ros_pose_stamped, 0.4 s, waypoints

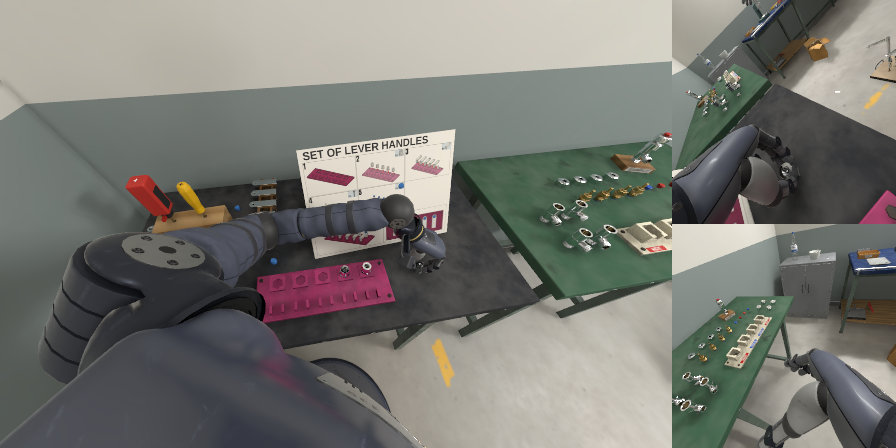R 617 -613 1127, 38 57 -73, 70 -69 -17, 96, tips 15 -12 123, 21 106 124, 4 106 125, -13 107 122, -28 104 102. L 475 18 908, 0 0 -100, -49 87 0, 16, tips 15 -30 124, 24 -59 126, 7 -61 125, -10 -41 64, -21 -39 58. Base. Head 35 52. Camera 112 43 1458, 50 35 -79, 57 -82 0
right_pose: {position: {x: 0.6168, y: -0.6134, z: 1.1274}, orientation: {x: -0.869, y: -0.333, z: -0.298, w: 0.211}}
right_gripper: {position: 0.0960}
right_thumb: {thumb_x: 0.0150, thumb_y: -0.0120, thumb_z: 0.1231}
right_index: {index_x: 0.0211, index_y: 0.1057, index_z: 0.1242}
right_middle: {middle_x: 0.0040, middle_y: 0.1064, middle_z: 0.1253}
right_ring: {ring_x: -0.0125, ring_y: 0.1067, ring_z: 0.1216}
right_little: {little_x: -0.0281, little_y: 0.1044, little_z: 0.1022}
left_pose: {position: {x: 0.4749, y: 0.0181, z: 0.9081}, orientation: {x: 0.251, y: -0.968, z: 0.000, w: 0.000}}
left_gripper: {position: 0.0156}
left_thumb: {thumb_x: 0.0148, thumb_y: -0.0296, thumb_z: 0.1241}
left_index: {index_x: 0.0243, index_y: -0.0593, index_z: 0.1255}
left_middle: {middle_x: 0.0065, middle_y: -0.0611, middle_z: 0.1249}
left_ring: {ring_x: -0.0097, ring_y: -0.0405, ring_z: 0.0643}
left_little: {little_x: -0.0211, little_y: -0.0388, little_z: 0.0585}
base: {forward: 0.0000, left: 0.0000, turn_left: 0.000}
head: {pan: 0.611, tilt: 0.910}

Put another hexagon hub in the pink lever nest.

right_pose: {position: {x: 0.6168, y: -0.6133, z: 1.1276}, orientation: {x: -0.869, y: -0.333, z: -0.298, w: 0.211}}
right_index: {index_x: 0.0211, index_y: 0.1056, index_z: 0.1242}
right_ring: {ring_x: -0.0126, ring_y: 0.1067, ring_z: 0.1216}
left_pose: {position: {x: 0.4749, y: 0.0180, z: 0.9119}, orientation: {x: 0.251, y: -0.968, z: 0.000, w: 0.000}}
left_gripper: {position: 0.0006}
left_thumb: {thumb_x: 0.0162, thumb_y: -0.0421, thumb_z: 0.1212}
left_index: {index_x: 0.0223, index_y: -0.0529, index_z: 0.1236}
left_middle: {middle_x: 0.0056, middle_y: -0.0564, middle_z: 0.1228}
left_ring: {ring_x: -0.0097, ring_y: -0.0405, ring_z: 0.0603}
left_little: {little_x: -0.0203, little_y: -0.0391, little_z: 0.0546}
